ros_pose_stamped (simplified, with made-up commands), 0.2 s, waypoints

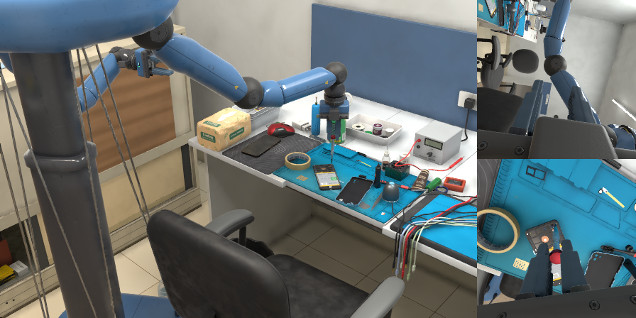R 445 -680 876, 1 0 -100, 6 -100 0, 16. L 473 -112 1096, -35 -94 -1, -1 0 100, 35. Base. Camera -1325 -737 1774, 85 19 -49, 19 -98 -4
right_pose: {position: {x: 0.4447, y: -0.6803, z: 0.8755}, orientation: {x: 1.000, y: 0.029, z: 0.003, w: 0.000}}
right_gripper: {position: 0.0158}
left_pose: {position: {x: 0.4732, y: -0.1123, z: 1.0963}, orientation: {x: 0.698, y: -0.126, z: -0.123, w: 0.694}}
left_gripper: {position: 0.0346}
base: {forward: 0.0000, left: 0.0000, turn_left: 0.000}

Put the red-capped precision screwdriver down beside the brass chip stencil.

right_pose: {position: {x: 0.4447, y: -0.6802, z: 0.8801}, orientation: {x: 1.000, y: 0.028, z: 0.003, w: 0.000}}
right_gripper: {position: 0.0005}
left_pose: {position: {x: 0.4733, y: -0.1127, z: 1.0962}, orientation: {x: 0.699, y: -0.126, z: -0.119, w: 0.694}}
base: {forward: -0.0001, left: 0.0002, turn_left: 0.000}
